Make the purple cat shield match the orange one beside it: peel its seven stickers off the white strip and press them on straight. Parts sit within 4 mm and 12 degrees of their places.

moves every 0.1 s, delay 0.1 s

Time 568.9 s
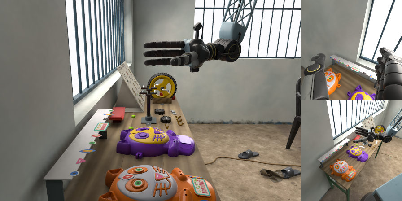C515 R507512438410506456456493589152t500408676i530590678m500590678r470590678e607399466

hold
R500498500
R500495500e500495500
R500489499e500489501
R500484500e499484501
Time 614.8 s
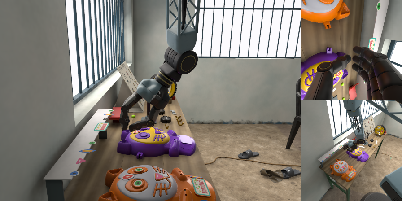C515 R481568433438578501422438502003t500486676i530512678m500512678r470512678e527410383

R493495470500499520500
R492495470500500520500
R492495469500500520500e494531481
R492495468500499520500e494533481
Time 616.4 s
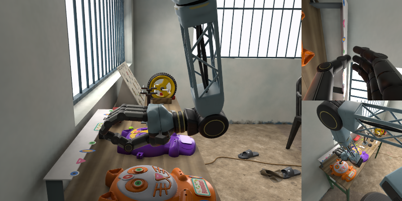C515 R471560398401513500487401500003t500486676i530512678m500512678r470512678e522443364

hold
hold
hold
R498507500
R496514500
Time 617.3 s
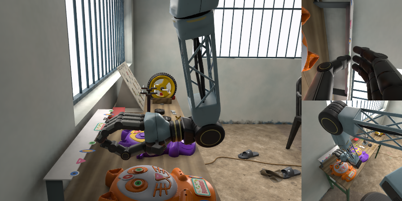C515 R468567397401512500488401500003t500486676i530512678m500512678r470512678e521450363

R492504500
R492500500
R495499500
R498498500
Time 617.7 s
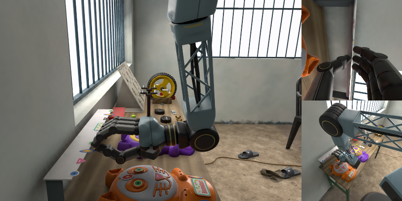C515 R464569397401512500488401500003t500486676i530512678m500512678r470512678e521451364

R500498500
R500498500
R500498500
R500498500
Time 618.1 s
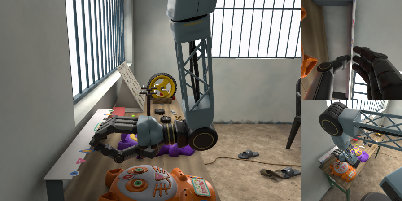C515 R464568397401512500488401500003t500486676i530512678m500512678r470512678e521450364

R500497500
R501497500
R501496501
R502494501
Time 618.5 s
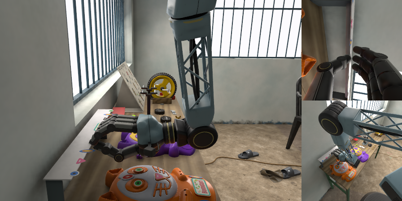C515 R464567397401512500488401500003t500486676i530512678m500512678r470512678e521449364

R504492500
R506491500
R509490500
R511491502
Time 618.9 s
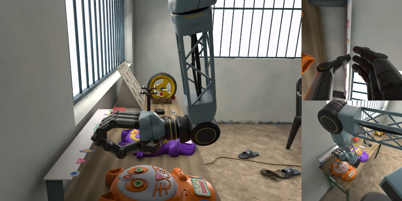C515 R465564397401512500488401500003t500486676i530512678m500512678r470512678e522446363

R511496510500500497500
R509501520500500494500
R511505531500500491500
R514508537500500489500e498492515
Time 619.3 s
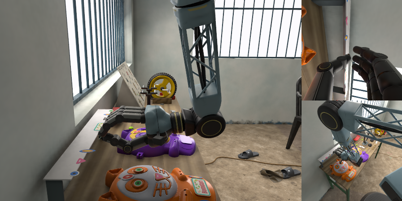C515 R470563401401517500483401500003t500486676i530512678m500512678r470512678e522443365

R517509543500500487500e498491517
R518509546500500485500
R518509547499501485500
R518509547499501485500
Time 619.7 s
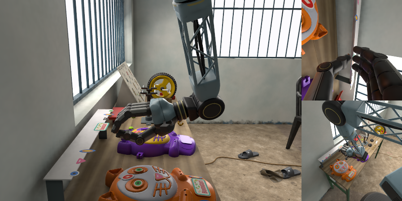C515 R477567418406534500466406500003t500486676i530512678m500512678r470512678e521440373

R518509547500500485500e500491523
R517509546500500485500e500492519
R516508542500500486500
R513506536500500488500
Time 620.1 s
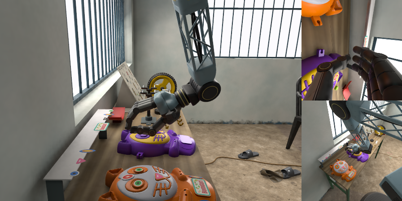C515 R484571438415553500447415501003t500486676i530512678m500512678r470512678e520436383

R511506529501501490500
R508504522501501493500
R505502514500500495500
R503502508e500501503
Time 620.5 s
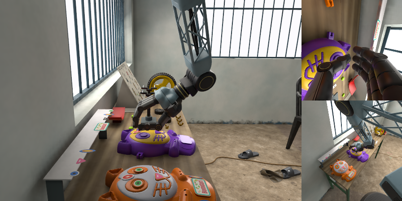C515 R489574451423564501436423501003t500486676i530512678m500512678r470512678e521434391

R502501504500500498500
R501500502
R500499501
hold
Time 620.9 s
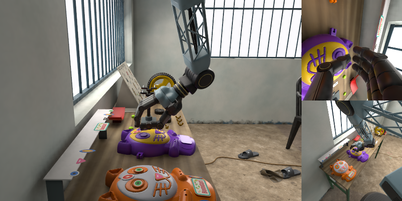C515 R490575454425566500434425501003t500486676i530512678m500512678r470512678e521434392

hold
hold
hold
R503506500
R506512500
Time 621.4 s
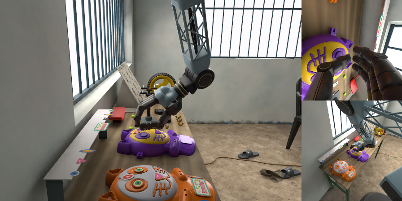C515 R490575454425567500433425501003t500486676i530512678m500512678r470512678e521434392

R506512500501500498500
R504508500501500497500
R502503499502500495500
R501501500502500494500
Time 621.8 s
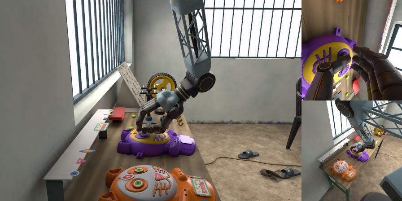C515 R492579454427568501432427500003t500486676i530512678m500512678r470512678e520437392

R500499500502500493500
R501500500501500493500
R500499499502500493500e501491487
R500500499502500492500
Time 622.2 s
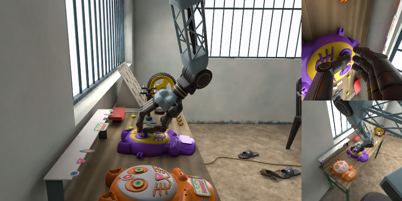C515 R493579454433575503425433499003t500486676i530512678m500512678r470512678e521433388

R499500499502500492500
R500500501502500492500
R500499501501501492500
R499499499502501492500
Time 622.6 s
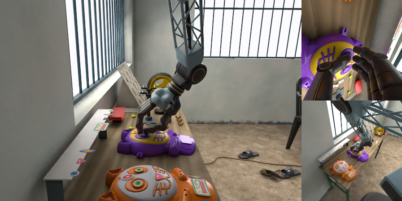C515 R493580453442581505419442497003t500486676i530512678m500512678r470512678e521430384

R499500499502500492500
R499500499501500492500
R499500500501501492500
R499500500502501491500e503490495
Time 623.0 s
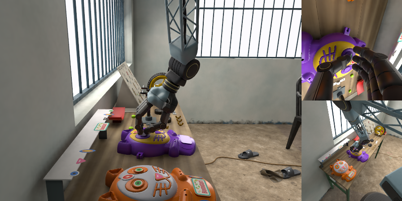C515 R493580453452587507413452496003t500486676i530512678m500512678r470512678e522425382

R499500500502501491500
R499500500501501492500
R499500500501501491500
R500501500502501489500
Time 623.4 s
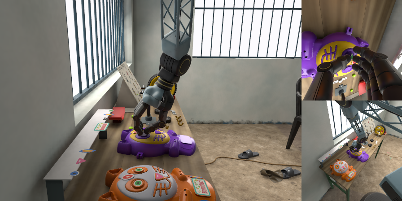C515 R492580453462592509407462497003t500486676i530512678m500512678r470512678e523421382

R499501499502501490500
R498500500502501492500
R499500500501500494500
Rt500498501
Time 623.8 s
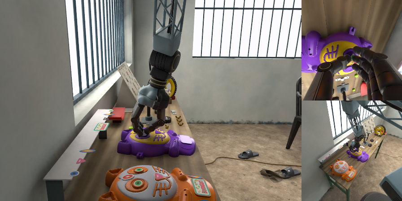C515 R492580453475596512403475497002t500487675i530512678m500512678r470512678e525416385

R500500500500500498500t500499501
hold
hold
hold
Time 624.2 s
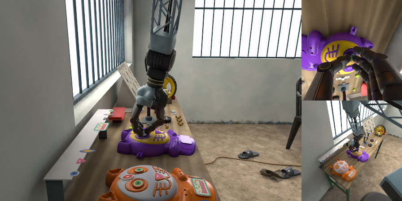C515 R492580453479597513402479497004t500485676i530512678m500512678r470512678e525415387

hold
Rt500500499
hold
hold
R500500500500500498500
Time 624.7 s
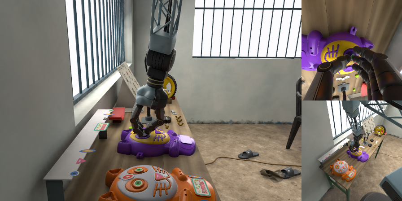C515 R492580453479597513402479497003t500486676i530512678m500512678r470512678e525415387

R500499500500500496500
R500500501500501493500e498506491
R500501500500502490500
R499502499500501489500
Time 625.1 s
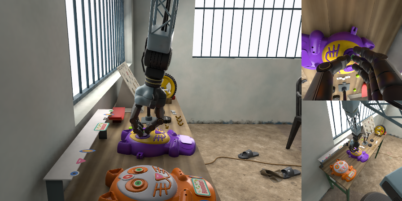C515 R492580453484598512401484497003t500486675i530512678m500512678r470512678e525416386

R499501500500501490500
R500501502501501491500
R499502501501501492500
R498503500500501493500
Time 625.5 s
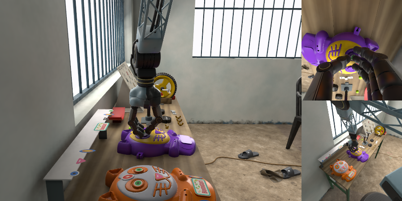C515 R492581453498599513400498499003t500486675i530512678m500512678r470512678e523425375

R498503500500501494500
R499504500500501496500t500501500
R499503500500501497500
hold
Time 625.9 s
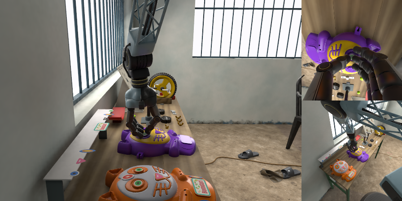C515 R491581453507599513400507500002t500485675i530512678m500511678r470512678e522432370

Rm500502501
R501501500m500503501e500497504
R502498500
R503495500m500503501
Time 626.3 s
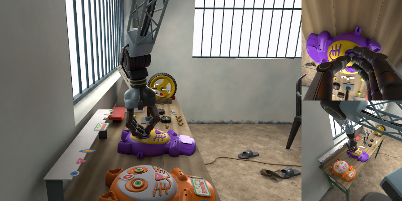C515 R491581453508599513400508501002t500486675i530512678m500511677r470512678e522432370

R504494499m500502501
R505496499m500500501
R506500500m500499500
R505503500
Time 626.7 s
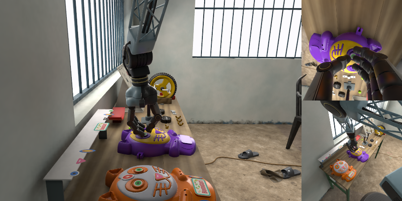C515 R493580453508599513400508501005t500486675i530512678m500513679r470512678e522430370

R502505500
R499506500
R499506501
R500505500
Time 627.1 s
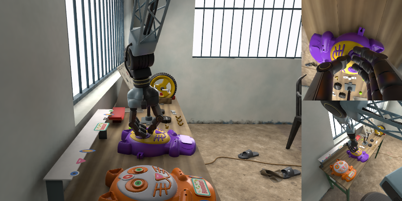C515 R494581453508599513400508501002t500486675i530512678m500511678r470512678e522431371

R501504500
Rm500503502
Rm500504502
Rm500505502
R502501500500500502500m500505503
R502497500499499506500m500506503
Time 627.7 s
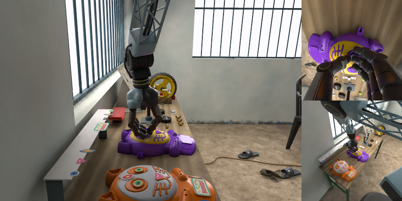C515 R493582453508599513400508501001t500486675i530512678m500510676r470512678e522431371

R502491500498499511500m500506503
R501486501498499515500m500504502
R500486502499499515500m500499499
R498490502499499512500m500497499
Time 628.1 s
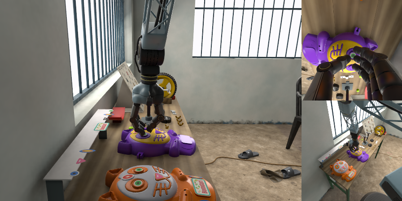C515 R494578453491599512400491499006t500486675i530512678m500515680r470512678e524418381

R497493502499500510500
R497493503499500511500
R496494505499499512500e501497506
R494495507499499513500e496509492
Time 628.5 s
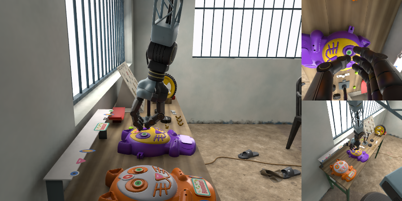C515 R492574454475596511403475499003t500486675i530512678m500512678r470512678e528407395

R492495507499499514500e495512490
R491494509499499516500e494516493
R490492511498499518500e493519497
R490493511498499520500e493521503
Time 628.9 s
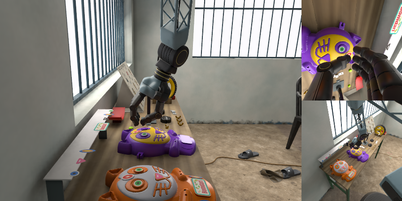C515 R489572458456589509410456498003t500486675i530512678m500512678r470512678e527411392

R489493511499499521500
R489494511499499520500
R489494511499498520500
R489494510498498521500
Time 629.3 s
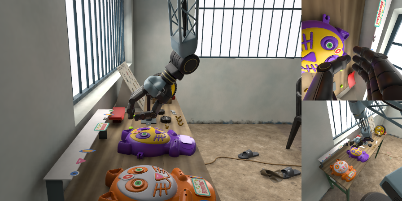C515 R483568462433574506426433498003t500486675i530512678m500512678r470512678e524419396

R490494510498499521500
R490494510498499520500e498527527
R489495509498498520500e498530525
R488495508498498521500
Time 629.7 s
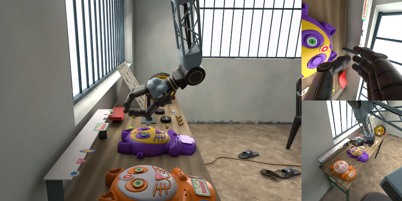C515 R478565467415552504448415498003t500486675i530512678m500512678r470512678e523428406

R489495509498499520500
R490495509498499519500
R490496507498498517500
R492497506498498514500
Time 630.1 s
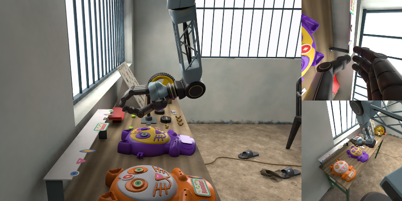C515 R473562471404527502473404499003t500486675i530512678m500512678r470512678e523440417

R494498505498499511500
R496498503499499508500
hold
R499499500500500502500
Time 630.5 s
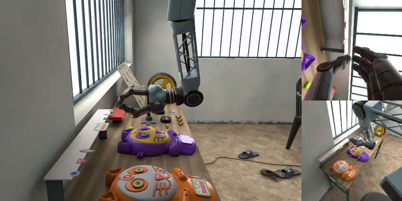C515 R471561473401514500486401500003t500486675i530512678m500512678r470512678e525447424

R499500500500500502500
hold
hold
hold
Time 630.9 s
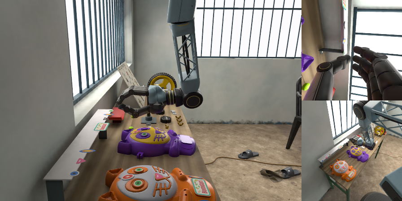C515 R470561473401512500488401500003t500486675i530512678m500512678r470512678e525449425

hold
hold
R498506501
R496513501
R494517501
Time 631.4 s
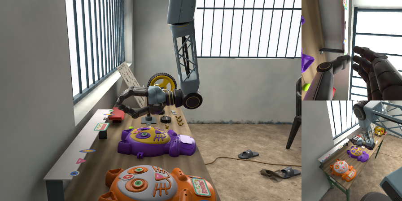C515 R470562473401512500488401500003t500486675i530512678m500512678r470512678e525449425

R493516501
R492512501
R492508500
R492503500
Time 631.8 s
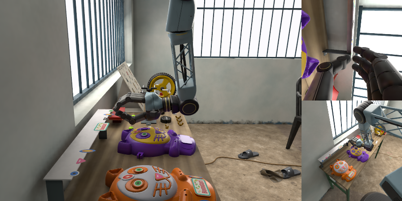C515 R467568473401511500489401500003t500486675i530512678m500512678r470512678e525455426

R492501500e499500496
R495499500e497500496
R498499500
R500499500
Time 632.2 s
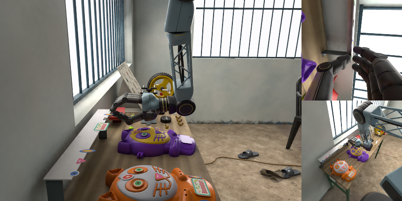C515 R464569473401512500488401500003t500486675i530512678m500512678r470512678e525456426

R499496500
hold
R500498500
R500497500
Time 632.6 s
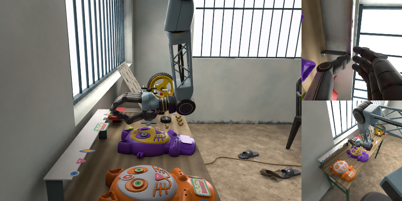C515 R464568473401512500488401500003t500486675i530512678m500512678r470512678e525455425

R501496500
R501496500
R502495500
R504493500
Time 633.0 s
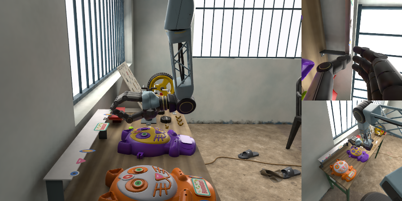C515 R464567473401512500488401500003t500486675i530512678m500512678r470512678e525454425

R506491500
R509490500
R511491500500500499500
R511496499500500496500
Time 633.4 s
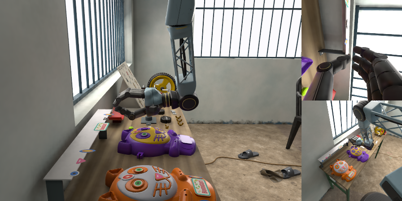C515 R467563473401512500488401500003t500486675i530512678m500512678r470512678e525451425

R512502498500499493500
R515507497500499489500
R519509497500500486500
R521510497500500483500
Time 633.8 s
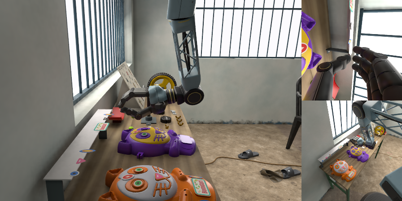C515 R473565472403524500476403500003t500486675i530512678m500512678r470512678e524446423

R522512496500499482500e496483479
R522512495500499482500
R522511495500500482500
R520509497500500484500
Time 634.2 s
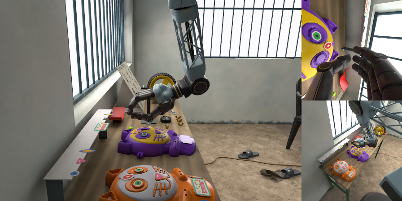C515 R483570470412548499452412500003t500486675i530512678m500512678r470512678e523440416

R517508497500499486500
R513508498500499488500
R510506498500500491500
R506503499501500494500
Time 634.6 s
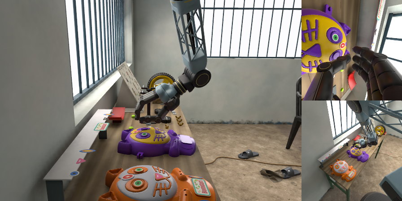C515 R490574469422563498437422500003t500486675i530512678m500512678r470512678e523435411

R503501499
R501501499500500498500
R502501500
hold
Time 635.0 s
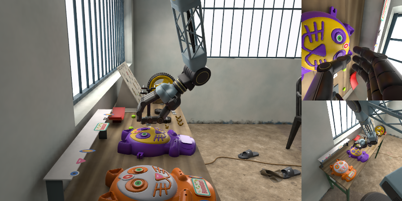C515 R491575469425566499434425499003t500486675i530512678m500512678r470512678e523433409

hold
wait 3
R502507501
R503513501
R503512501499501498500
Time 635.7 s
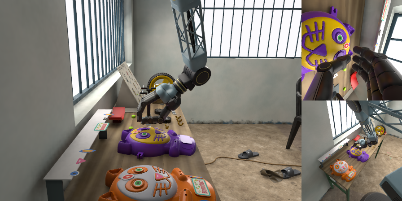C515 R492576469425567499433425499003t500486675i530512678m500512678r470512678e523434409

R502506501499501496500e499502497
R502502500498500494500e499496494
R501501500498499492500
R501500501498500492500
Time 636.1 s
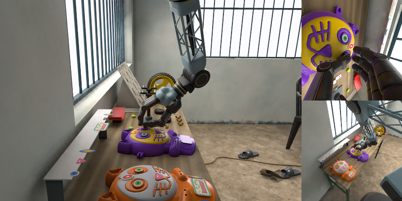C515 R493579469429570498430429501003t500486675i530512678m500512678r470512678e522436409

R500499501498500492500
R500499500498500492500
R500499500498500492500
R500500500498500491500
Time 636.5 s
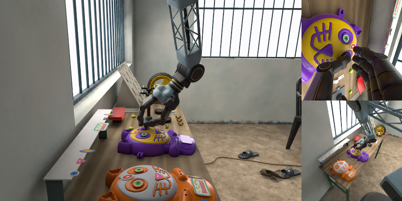C515 R493579470437578495422437503003t500486675i530512678m500512678r470512678e523432408

R499499501499499491500
R499499501499499492500
R500500500499499492500
R500500500498499491500
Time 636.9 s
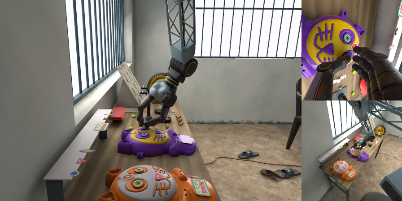C515 R493579470447584493415447503003t500486675i530512678m500512678r470512678e523428407

R498500500498499491500
R499500500498500491500
R499500500499500492500
R499500501499499491500
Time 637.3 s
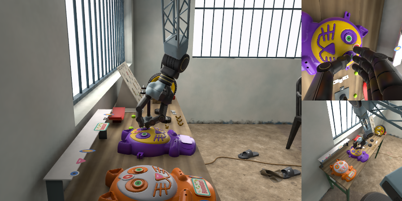C515 R493580470458590490409458504003t500486675i530512678m500512678r470512678e523426406

R499500501498498489500
R499500502498499489500
R499500501499499490500
R499500500499499493500
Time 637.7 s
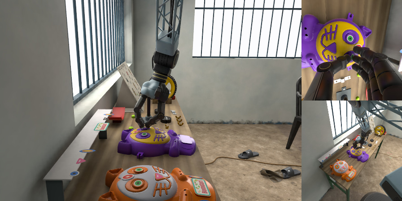C515 R493580470471595488404471503003t500486675i530512678m500512678r470512678e523426405

R499500500500500496500
R500500500500500498500
hold
hold
